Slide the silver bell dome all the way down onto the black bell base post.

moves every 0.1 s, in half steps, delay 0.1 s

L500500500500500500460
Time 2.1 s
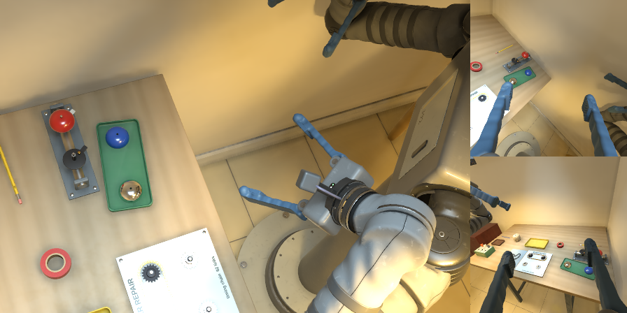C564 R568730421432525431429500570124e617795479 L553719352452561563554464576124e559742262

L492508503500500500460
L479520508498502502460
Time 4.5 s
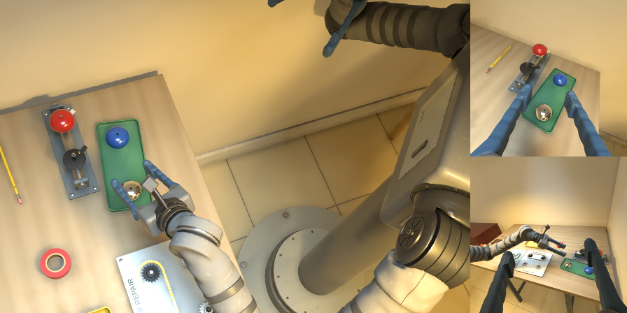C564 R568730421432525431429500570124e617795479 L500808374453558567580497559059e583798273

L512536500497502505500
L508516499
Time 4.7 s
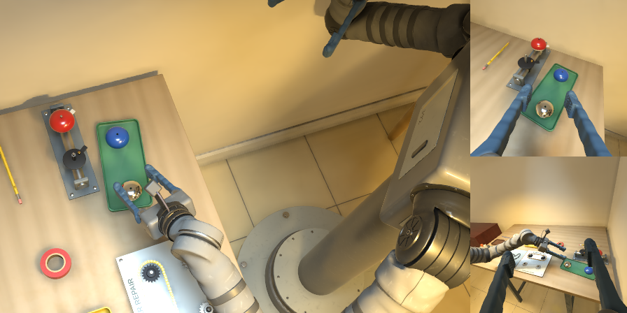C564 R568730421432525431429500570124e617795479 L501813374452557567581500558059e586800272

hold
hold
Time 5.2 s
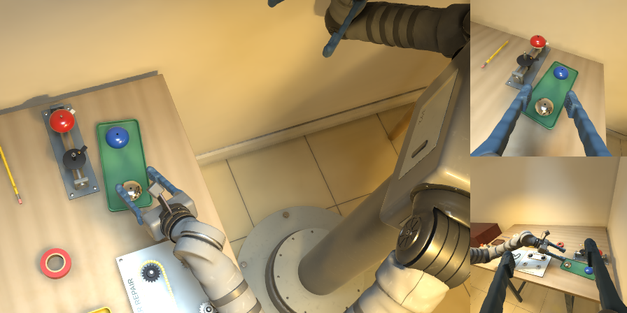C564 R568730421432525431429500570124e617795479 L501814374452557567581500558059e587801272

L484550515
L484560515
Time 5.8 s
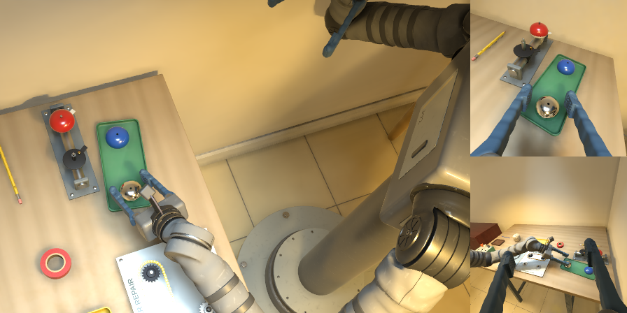C564 R568730421432525431429500570124e617795479 L498828377452557567581500558059e589806277

L500536500
L500528500
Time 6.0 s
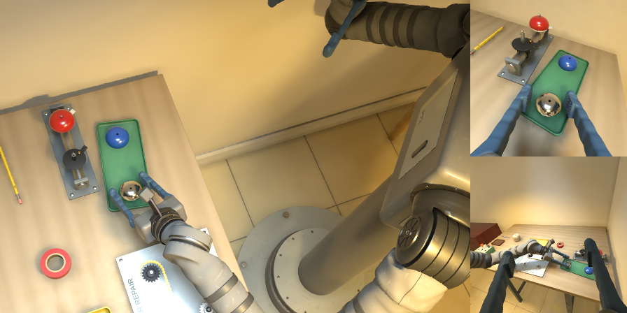C564 R568730421432525431429500570124e617795479 L498832378452557567581500558059e590807278

L500520500
L500516500
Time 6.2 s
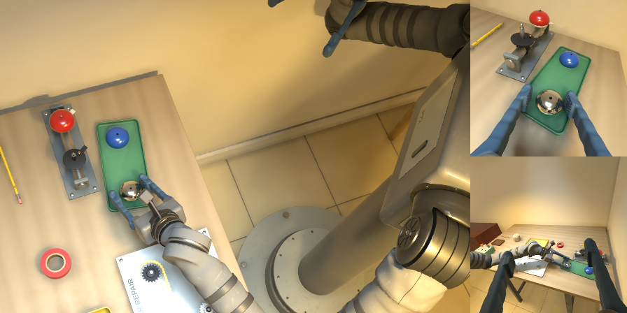C564 R568730421432525431429500570124e617795479 L498835378452557567581500558059e591808279

hold
hold
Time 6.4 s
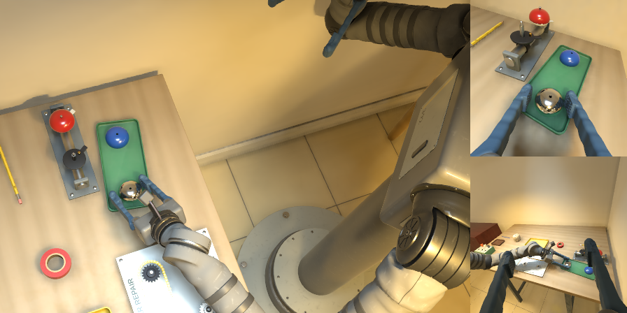C564 R568729421432525431429500570124e617795479 L498836378452557567581500558059e591808279

L500510500498500498490
L500510500498500498490
L500510500500500498490
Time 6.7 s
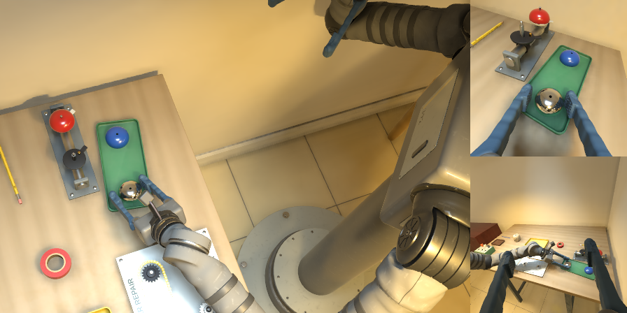C564 R569730421432525431429500570124e617795479 L498836378452557567581500558059e591808279

hold
L500510500500500500490
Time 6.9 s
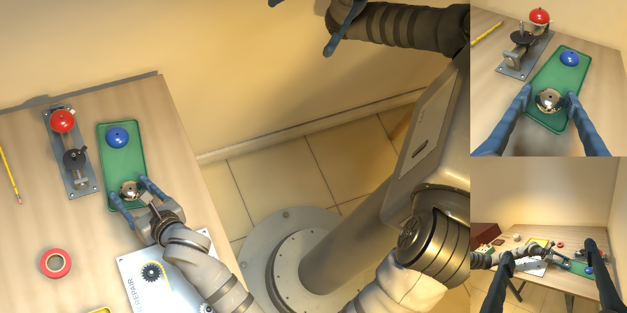C564 R569730421432525431429500570124e617795479 L498836378452557567581500558058e591808279

hold
L500512500498500498491
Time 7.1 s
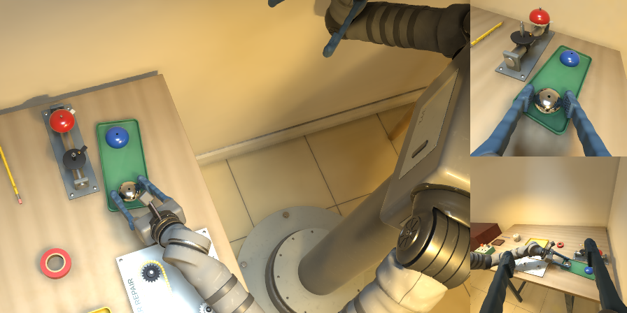C564 R569729421432525431429500570124e617795479 L498836378452557567581500558052e591808279

hold
hold
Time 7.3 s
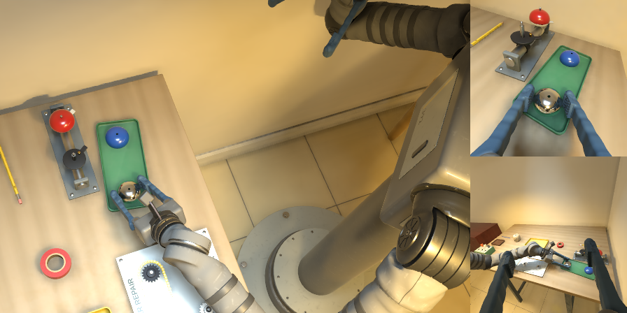C564 R569729421432525431429500570124e617795479 L498836378452556567581500558052e591808279

hold
L500498500
L500482500
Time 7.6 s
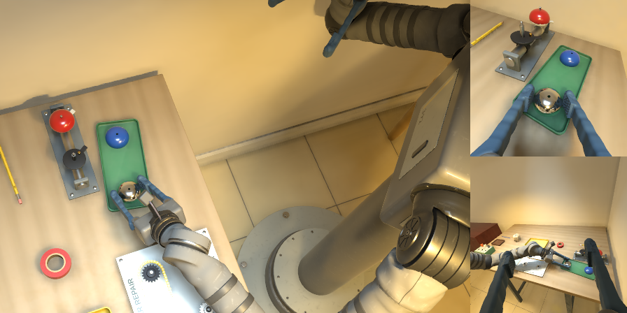C564 R569729421432525431429500570124e617795479 L498836378452557567581500558052e591808279

L500458500
L498434500e481486493
